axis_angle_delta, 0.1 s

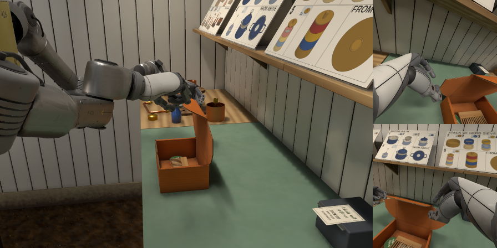R 582 -77 1065, 36 56 -75, 90 1 44, 14, tips 15 30 134, 17 74 135, 7 47 80, -11 43 72. L 653 230 959, 15 -78 -61, -98 -18 0, 12, tips 16 -31 122, 18 -71 124, 7 -47 80, -11 -43 71. Base. Camera 532 -886 1304, 8 94 -35, 100 -9 -1

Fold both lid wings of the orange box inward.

right position: 2.3 -4.2 -2.1; rotation: 0.65 0.76 -0.06 8.0; gripper: 0.9; thumb: 0.0 0.4 -0.1; index: 0.0 -0.5 -0.1; middle: 0.0 0.0 0.0; ring: 0.0 0.0 -0.1
left position: 0.0 0.0 0.0; gripper: 1.2; thumb: 0.0 0.0 0.0; index: 0.0 0.0 0.0; middle: 0.0 0.1 -0.1; ring: 0.0 0.0 0.0
base: 0.0 0.0 0.0
